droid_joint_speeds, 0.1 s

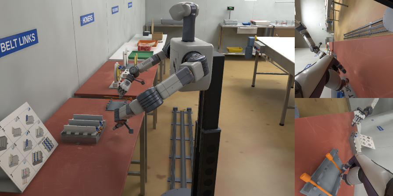R joints -54 70 23 102 124 -29 -121, 399 -478 75, 53 -17 -83, 30 95 0, 0, tips 15 39 125, 16 55 126, 7 44 69, -10 40 61, -22 40 55. L joints 73 31 -115 92 -35 20 35, 474 -21 50, 48 -49 -73, 72 70 0, 7, tips 13 -30 124, 15 -61 125, 6 -43 74, -10 -40 66, -21 -39 59. Torso joints 877. Base. Camera 610 1558 848, -19 -91 -36, -98 20 0

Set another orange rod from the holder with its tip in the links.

[0.08, -0.06, -0.30, 0.62, -1.12, 0.44, 1.10, 1.00, 0.000, 0.000, 0.000, 0.000, 0.000, 0.000, 0.000, 0.000, 0.000, 0.000, 0.000, 0.000, 0.000, 0.000, 0.000, 0.09, 0.19, -0.41, 0.72, -0.17, -0.63, 0.08, 0.95, 0.000, 0.000, 0.000, 0.000, 0.000, 0.000, 0.000, 0.000, 0.000, 0.000, 0.000, 0.000, 0.000, 0.000, 0.000, 0.012, 0.000, 0.000, 0.00]
